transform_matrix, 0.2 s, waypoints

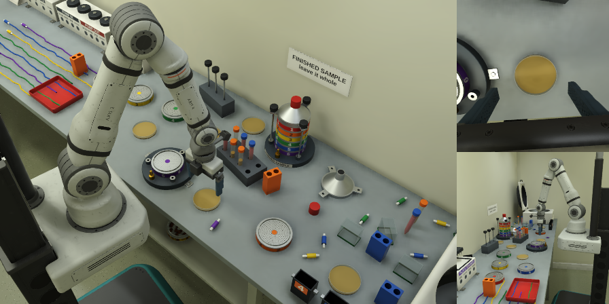R 380 -73 87, 0 1 -100, 19 -98 -1, 104. Base. Camera -146 -852 1203, 43 54 -72, 79 -62 0
matrix: 0.982 0.189 0.003 0.380 0.189 -0.982 0.007 -0.073 0.004 -0.007 -1.000 0.087; gripper: 0.104
base: 0.000 0.000 0.000

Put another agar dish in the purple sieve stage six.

matrix: 0.982 0.190 0.005 0.381 0.190 -0.982 -0.001 -0.079 0.004 0.002 -1.000 0.075
